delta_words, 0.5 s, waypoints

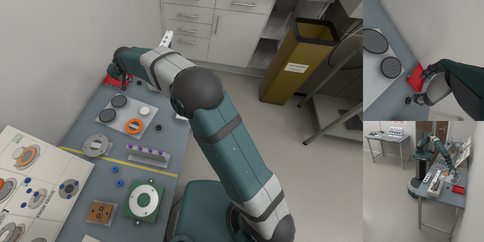R -265 555 574, 15 91 38, -93 0 37, 44, tips 15 18 124, 24 77 125, 6 77 125. Base. Camera 1462, 0 85 53, 100 0 0

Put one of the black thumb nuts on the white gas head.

R right 30 down 75 away 94 tipnear 3 cw 9 tipleft 1 close 1t500500500i500500500m500501500 B500500500
